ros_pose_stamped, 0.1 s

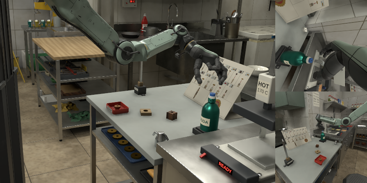R 736 212 262, 0 -70 -71, 100 0 0, 78, tips 20 9 149, 30 107 150, 8 106 150, -13 48 80. Base. Camera 256 -1158 663, 11 94 -31, 99 -10 4
pose: {position: {x: 0.7358, y: 0.2116, z: 0.2617}, orientation: {x: 0.654, y: 0.655, z: -0.267, w: 0.268}}
gripper: {position: 0.0777}
thumb: {thumb_x: 0.0197, thumb_y: 0.0095, thumb_z: 0.1488}
index: {index_x: 0.0304, index_y: 0.1066, index_z: 0.1504}
middle: {middle_x: 0.0077, middle_y: 0.1059, middle_z: 0.1499}
ring: {ring_x: -0.0132, ring_y: 0.0482, ring_z: 0.0797}
base: {forward: 0.0000, left: 0.0000, turn_left: 0.000}

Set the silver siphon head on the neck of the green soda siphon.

pose: {position: {x: 0.7174, y: 0.2044, z: 0.2678}, orientation: {x: 0.647, y: 0.678, z: -0.248, w: 0.246}}
gripper: {position: 0.0707}
thumb: {thumb_x: 0.0197, thumb_y: 0.0118, thumb_z: 0.1488}
index: {index_x: 0.0304, index_y: 0.1010, index_z: 0.1504}
middle: {middle_x: 0.0078, middle_y: 0.1019, middle_z: 0.1499}
ring: {ring_x: -0.0132, ring_y: 0.0483, ring_z: 0.0795}
base: {forward: -0.0002, left: 0.0000, turn_left: 0.000}
